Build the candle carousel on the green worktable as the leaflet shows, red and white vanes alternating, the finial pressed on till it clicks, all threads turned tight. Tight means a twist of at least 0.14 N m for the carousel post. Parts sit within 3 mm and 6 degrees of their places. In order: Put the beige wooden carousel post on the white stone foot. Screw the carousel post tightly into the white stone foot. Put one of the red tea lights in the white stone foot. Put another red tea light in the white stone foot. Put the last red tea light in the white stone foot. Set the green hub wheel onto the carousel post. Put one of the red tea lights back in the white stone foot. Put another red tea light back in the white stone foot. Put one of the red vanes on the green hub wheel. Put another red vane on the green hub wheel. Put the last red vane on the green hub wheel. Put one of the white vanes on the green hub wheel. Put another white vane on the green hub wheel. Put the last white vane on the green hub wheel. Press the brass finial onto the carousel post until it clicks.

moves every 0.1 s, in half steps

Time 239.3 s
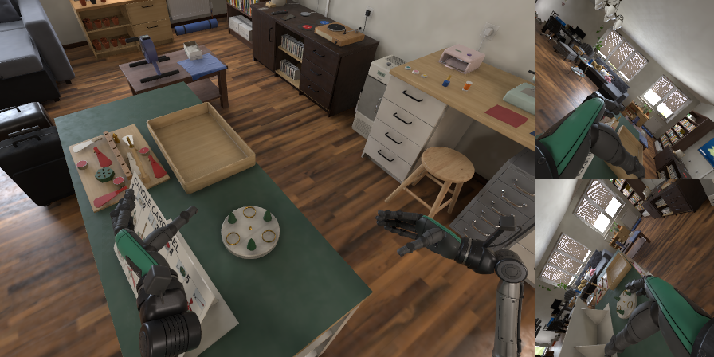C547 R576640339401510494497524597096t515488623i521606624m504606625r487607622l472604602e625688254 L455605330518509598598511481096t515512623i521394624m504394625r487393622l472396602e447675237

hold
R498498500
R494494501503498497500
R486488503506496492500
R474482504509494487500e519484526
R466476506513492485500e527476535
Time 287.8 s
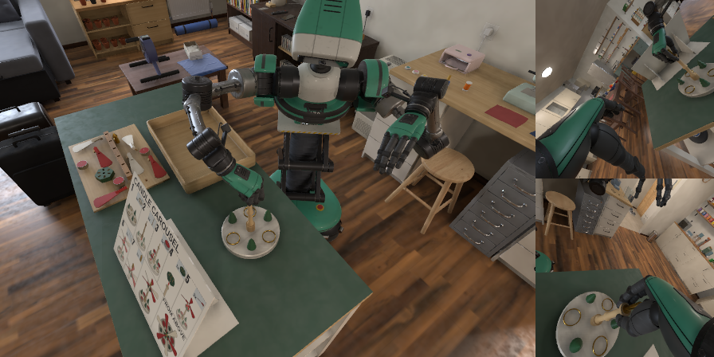C547 R491661378500600500595500469006t515534624i524556625m507554625r490540563l479540556e445626460 L583631385492591458570535562096t515512623i521394624m504394625r487393622l472396602e647663446

R499498502498602500500t502513496i498492497m499493497r500500497l500500498
R499500502498600500500t502514495i498491497m499491496r500500497l500500498
R499498502498600500500r500500497l500500498e485468539
R499498502498600500500t503514495i498490496l500501498
R500498500498598500500r500501498l500501498
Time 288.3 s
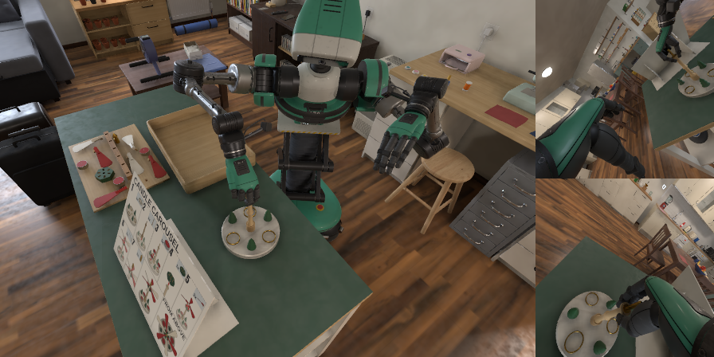C547 R491661378500600501532500405004t515535623i524556625m505552625r490540558l479540553e438620472 L583631386492591458570535562096t515512623i521394624m504394625r487393622l472396602e647663446

R500498500499600502500e532452486
R500498500499602502500
R500498500499604502500i497490496m500494497r499501499l500501499
R500498500500604502500e572458450
R500498498500604502500
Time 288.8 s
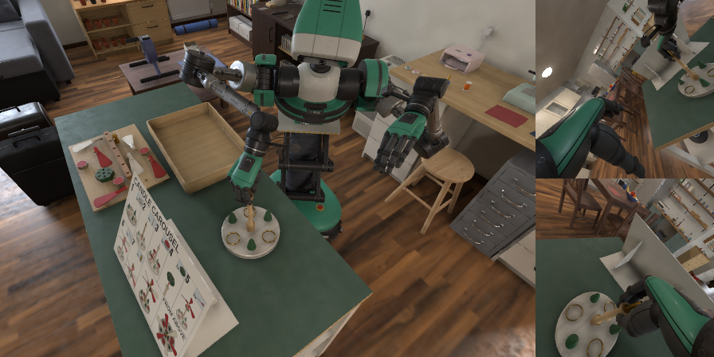C547 R491662378501600501442501419004t515535623i524556625m506551624r490542557l478542551e450609464 L583631386492591458570535562096t515512623i521394624m504394625r487393622l472396602e647663446

R500496498500604502500t502515495r500502499
R500496500500604502500e589490443
R501498498500604502500t502515496m500496498
R502498500500578502500t501507498i499495499m500498499r500499500
R502498500500536500500t501500500i500501500m501500500
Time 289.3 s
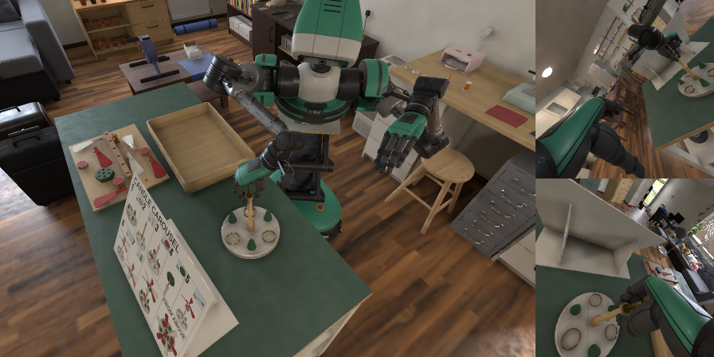C547 R491662378501600501400501495004t514534624i524556625m505551625r490543556l478542551e470607451 L583631386492591458570535562096t515512623i521394624m504394625r487393622l472396602e647663446

Rt500499500m500501500
Rt500498500i500502500m500502500
Rt500498500i500502500m500502500
Rt500497500i500503500m500503500
Rt501495500i500506500m500511500r500499504l500499501
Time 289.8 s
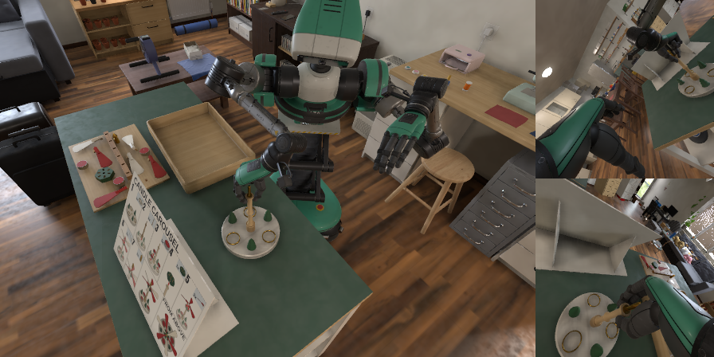C547 R491662378501600501400501499011t514530624i524559625m506554625r490542556l478542551e471608450 L583631386492591458570535562096t515512623i521394624m504394625r487393622l472396602e647663446

Rt501497500m500513500l501498505
Rt501500500r500499507l500499504
Rt500502500m500502500l501498503
R498498500502472500500r500500504l501498503
R498498500502432500500r500500502e451484535
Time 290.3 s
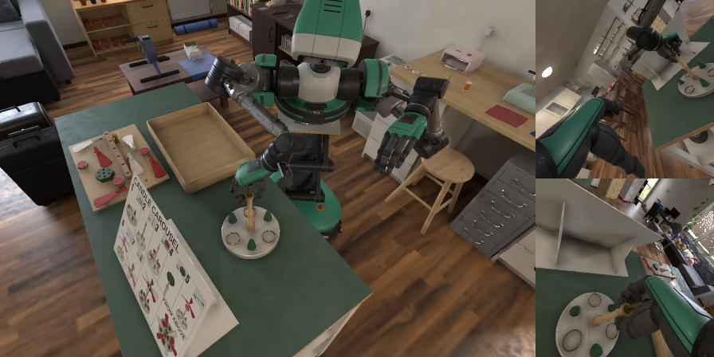C547 R491662378501600502400501491021t515529624i524564626m506565625r490540564l479539556e470608451 L583631385492591458570535562096t515512623i521394624m504394625r487393622l472396602e647663446

R499498502500406500500r500500502l500500502
R499498502500398500500m501499501
R499498502500398500500l500500501e417516555
R500498500500398500500l500501501
R500500500500396500500e428532552
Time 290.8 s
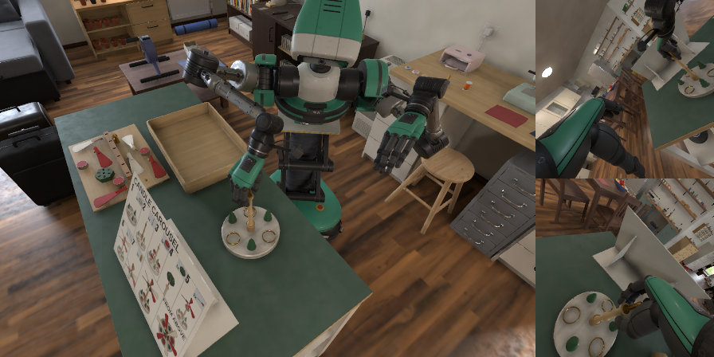C547 R491661378500600502448501415020t515529624i524564626m507564626r490540566l479539559e449609464 L583631386491591458570535562096t515512623i521394624m504394625r487393622l472396602e647663446

R498500500500396498500
R499498502500398498500
R500500502500400498500
R500498498500402498500e480536509
R500500498501402498500
